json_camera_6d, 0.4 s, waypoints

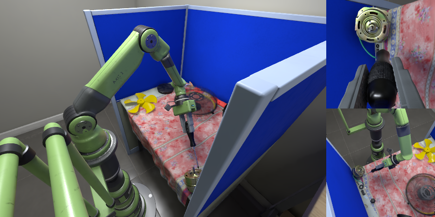R 117 109 622, 19 97 -13, -56 21 80, 31. Camera 646, 0 -76 -65
{"arm": {"position": [0.117, 0.109, 0.622], "rotation": [-0.810, 0.076, -0.581, -0.556, 0.215, 0.803], "gripper": 0.031}}

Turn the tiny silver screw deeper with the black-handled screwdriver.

{"arm": {"position": [0.121, 0.109, 0.620], "rotation": [-0.085, -0.127, -0.988, -0.968, 0.246, 0.051], "gripper": 0.000}}
